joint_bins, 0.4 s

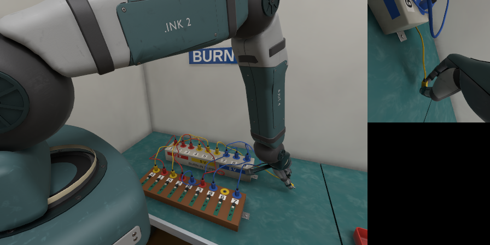R joints 11 70 93 -29 -43, 658 -132 44, 18 -45 -87, 93 36 0, 2, tips 15 35 124, 16 60 125, 6 44 66. Torso joints 798. Base. Camera 62 -236 508, 64 66 -39, 70 -71 -6

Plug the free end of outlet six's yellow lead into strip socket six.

129 127 128 129 130 1 128 128 128 128 128 128 128 128 128 128 128 128 128
